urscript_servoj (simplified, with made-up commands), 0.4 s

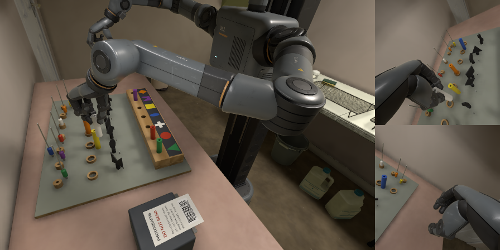R joints 27 96 -21 102 -98 59 -153, 559 -368 1021, 0 1 -100, 99 -10 0, 34, tips 16 21 123, 26 72 124, 6 73 125, -13 40 67. L joints 62 60 -56 103 78 -57 9, 637 111 979, 1 0 -100, -70 72 -1, 7, tips 17 -33 123, 24 -56 124, 6 -56 125, -13 -40 58. Torso joints 626. Base. Camera 621 606 1315, -40 -69 -60, -90 43 10
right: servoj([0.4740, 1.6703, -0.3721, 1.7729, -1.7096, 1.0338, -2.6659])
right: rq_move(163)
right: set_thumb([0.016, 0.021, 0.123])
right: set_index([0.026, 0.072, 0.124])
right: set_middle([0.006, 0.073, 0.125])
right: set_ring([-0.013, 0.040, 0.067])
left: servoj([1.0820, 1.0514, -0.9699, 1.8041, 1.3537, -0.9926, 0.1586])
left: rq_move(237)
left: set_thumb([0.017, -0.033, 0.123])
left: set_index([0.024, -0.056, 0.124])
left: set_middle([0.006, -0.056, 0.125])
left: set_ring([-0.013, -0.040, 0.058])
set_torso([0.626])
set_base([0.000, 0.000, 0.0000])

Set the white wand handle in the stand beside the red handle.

right: servoj([0.4764, 1.6719, -0.3704, 1.7732, -1.7079, 1.0372, -2.6662])
right: rq_move(162)
right: set_thumb([0.017, 0.021, 0.123])
left: servoj([1.0030, 1.2050, -0.9640, 2.1774, 1.2258, -0.9756, 0.4281])
left: rq_move(255)
left: set_thumb([0.022, -0.071, 0.104])
left: set_index([0.022, -0.037, 0.115])
left: set_middle([0.006, -0.035, 0.112])
left: set_ring([-0.013, -0.042, 0.057])
set_torso([0.624])
set_base([0.000, 0.000, -0.0002])
